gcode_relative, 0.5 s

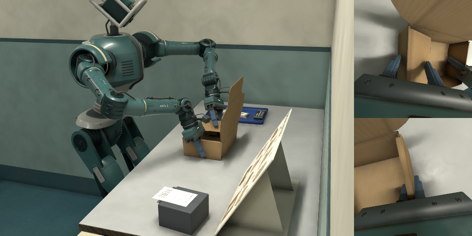R 516 -133 21, 42 3 -91, 8 -100 1, 9. L 495 86 66, 37 -38 -85, -8 -92 38, 61. Base. Camera 1124 -1504 699, -44 83 -33, 89 46 -3

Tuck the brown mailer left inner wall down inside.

T1 G91 G1 X0.0 Y0.0 Z0.0 A0.0 B0.0 C0.0 S0.0
T2 G91 G1 X-1.2 Y3.6 Z-27.4 A16.9 B-2.9 C7.2 S38.1
